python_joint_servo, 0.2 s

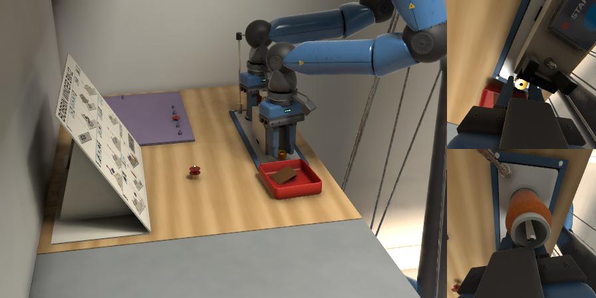R joints -39 9 76 0 -85 72, 399 39 857, 0 0 -100, -55 -83 0, 33. L joints 1 -29 112 0 -82 -35, 246 219 859, 1 0 -100, -55 -84 0, 33. Torso joints 831. Base. Camera -351 1471 1480, 47 -78 -41, -86 -51 -3
right.servo_j([-0.672, 0.157, 1.334, 0.001, -1.487, 1.258])
right.gripper.move(0.033)
left.servo_j([0.026, -0.512, 1.950, 0.002, -1.433, -0.605])
left.gripper.move(0.033)
torso.move(0.831)
base.move(0.000, 0.000, 0.000)

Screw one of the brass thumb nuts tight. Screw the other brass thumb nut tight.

right.servo_j([-0.673, 0.156, 1.335, 0.003, -1.487, 0.857])
right.gripper.move(0.000)
left.servo_j([0.023, -0.509, 1.948, 0.000, -1.433, -0.209])
left.gripper.move(0.000)
